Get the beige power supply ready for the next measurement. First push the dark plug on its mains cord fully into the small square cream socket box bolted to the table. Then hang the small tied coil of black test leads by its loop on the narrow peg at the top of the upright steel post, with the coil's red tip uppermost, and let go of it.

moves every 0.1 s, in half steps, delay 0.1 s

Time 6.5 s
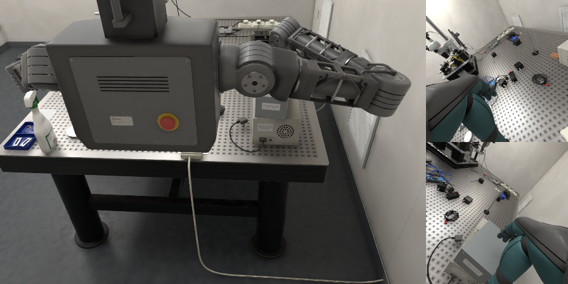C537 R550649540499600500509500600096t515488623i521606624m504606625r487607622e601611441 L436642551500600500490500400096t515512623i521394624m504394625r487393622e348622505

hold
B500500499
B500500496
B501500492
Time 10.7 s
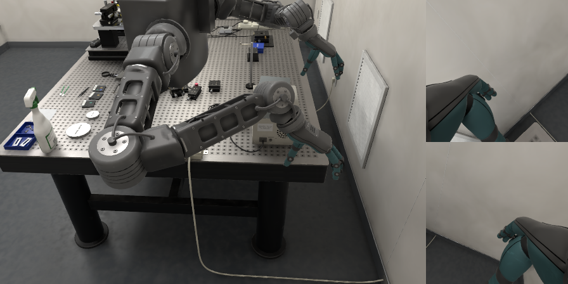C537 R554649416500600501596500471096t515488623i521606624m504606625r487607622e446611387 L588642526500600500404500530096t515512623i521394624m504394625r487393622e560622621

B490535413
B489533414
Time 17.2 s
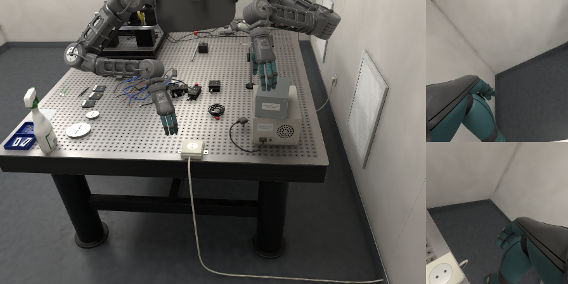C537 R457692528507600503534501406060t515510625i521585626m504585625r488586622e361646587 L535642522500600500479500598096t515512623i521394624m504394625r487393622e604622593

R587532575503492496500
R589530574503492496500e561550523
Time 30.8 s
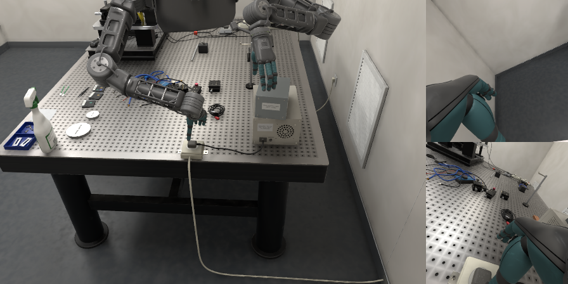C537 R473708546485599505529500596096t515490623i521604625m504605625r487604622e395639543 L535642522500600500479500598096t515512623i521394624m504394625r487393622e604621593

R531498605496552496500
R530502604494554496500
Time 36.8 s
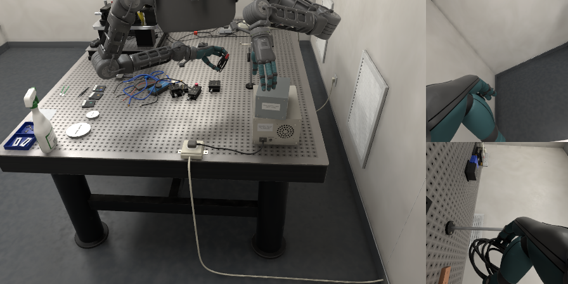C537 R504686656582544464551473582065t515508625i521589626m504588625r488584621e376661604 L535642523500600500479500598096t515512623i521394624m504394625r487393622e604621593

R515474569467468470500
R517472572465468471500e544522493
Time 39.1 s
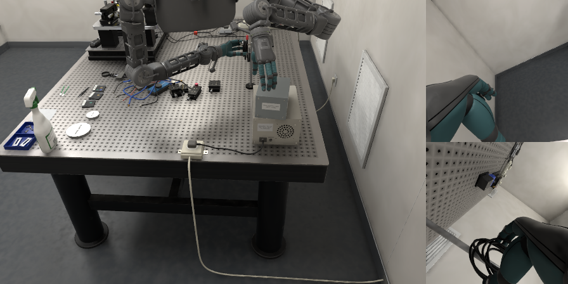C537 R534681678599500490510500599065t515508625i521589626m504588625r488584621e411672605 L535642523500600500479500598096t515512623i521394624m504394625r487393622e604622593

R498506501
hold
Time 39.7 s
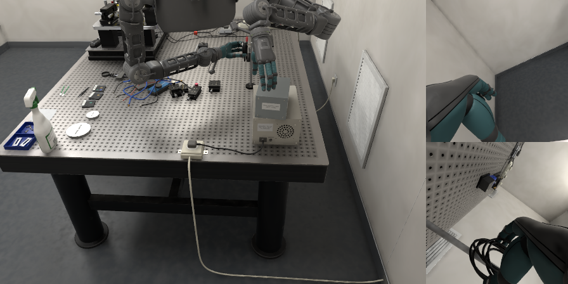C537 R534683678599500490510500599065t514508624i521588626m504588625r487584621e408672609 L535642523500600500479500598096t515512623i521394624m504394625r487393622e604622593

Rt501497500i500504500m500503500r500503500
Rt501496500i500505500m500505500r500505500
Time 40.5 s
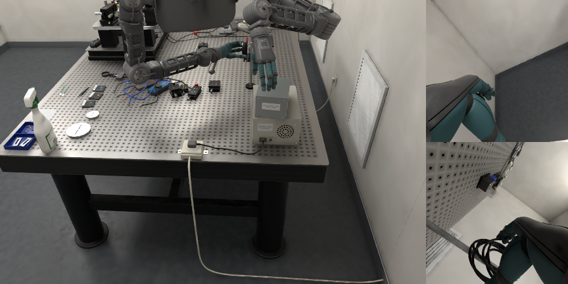C537 R534683678599500490510500599093t515492624i521600626m504601625r487600621e408672609 L535642523500600500479500598096t515512623i521394624m504394625r487393622e604622593

R496498500
R489498501
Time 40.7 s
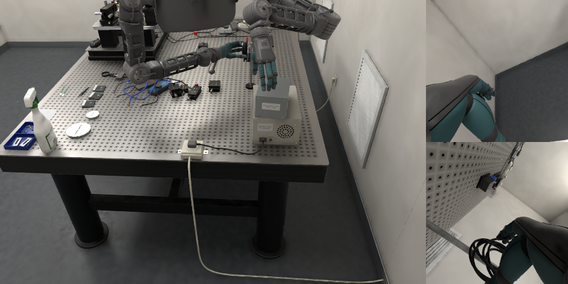C537 R534683678599500490510500599092t515493624i521600626m504601625r487601621e408672609 L535642523500600500479500598096t515512623i521394624m504394625r487393622e604622593

R479498502
R468498503
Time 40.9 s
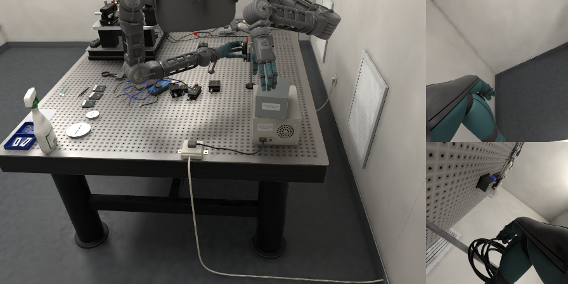C537 R533683678599500490510500599092t515493624i521600626m504601625r487601621e407672609 L535642522500600500479500598096t515512623i521394624m504394625r487393622e604622593

R451494505
R436492506
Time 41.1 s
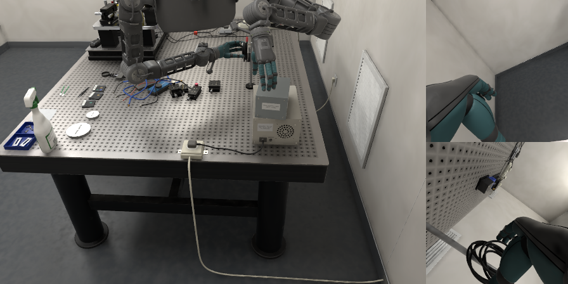C537 R530683679599500490510500599092t515493624i521600626m504601625r487601621e404671609 L535642523500600500479500598096t515512623i521394624m504394625r487393622e604622593

R423492508
R420492509
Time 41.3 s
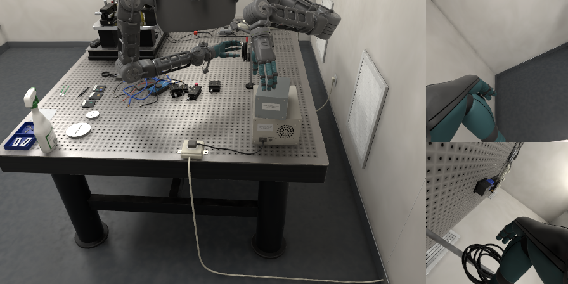C537 R523682679599500490510500599092t515493624i521600626m504601625r487601621e397670611 L535642522500600500479500598096t515512623i521394624m504394625r487393622e604622593

R422492510
R429490507
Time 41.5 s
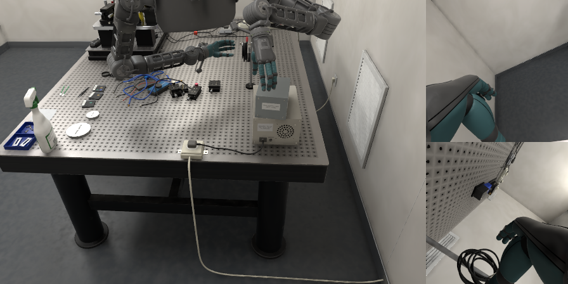C537 R515681680599500490510500599092t515493624i521600626m504601625r487601621e387666617 L535642523500600500479500598096t515512623i521394624m504394625r487393622e604622593

R446492505
R463496503
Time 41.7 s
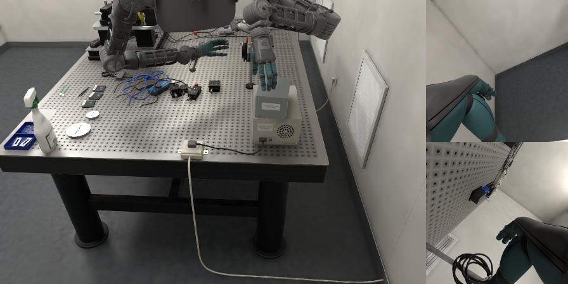C537 R508681681599500490510500599092t515493624i521600626m504601625r487601621e378660621 L535642523500600500479500598096t515512623i521394624m504394625r487393622e604622594

R483498502
hold
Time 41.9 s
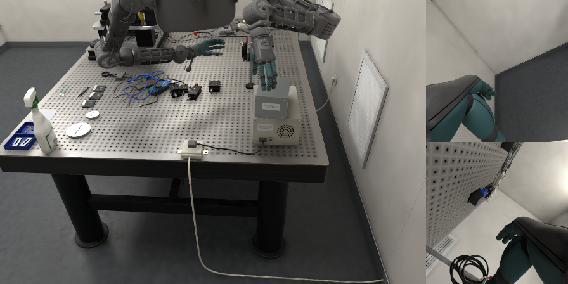C537 R503680681599500490510500599092t515493624i521600626m504601625r487601621e374657623 L534642523500600500479500598096t515512623i521394624m504394625r487393622e604622593

hold
hold
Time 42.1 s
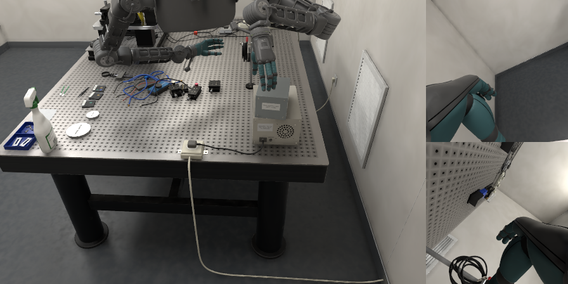C537 R503680681599500490510500599092t515493624i521600626m504601625r487601621e373656624 L535642523500600500479500598096t515512623i521394624m504394625r487393622e604622593

hold
hold
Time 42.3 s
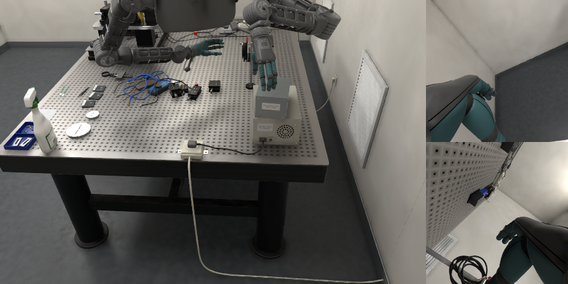C537 R503680681599500490510500599092t515493624i521600626m504601625r487601621e373656624 L535642523500600500479500598096t515512623i521394624m504394625r487393622e604622593

hold
hold
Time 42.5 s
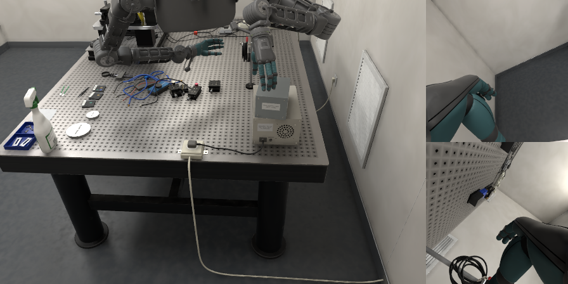C537 R503680681599500490510500599092t515493624i521600626m504601625r487601621e373656624 L535642523500600500479500598096t515512623i521394624m504394625r487393622e604622593

hold
hold
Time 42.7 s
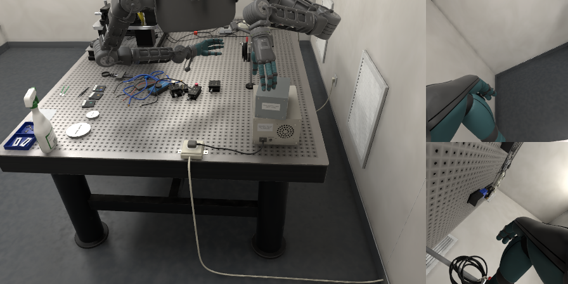C537 R503680681599500490510500599092t515493624i521600626m504601625r487601621e373656624 L535642523500600500479500598096t515512623i521394624m504394625r487393622e604622593

done
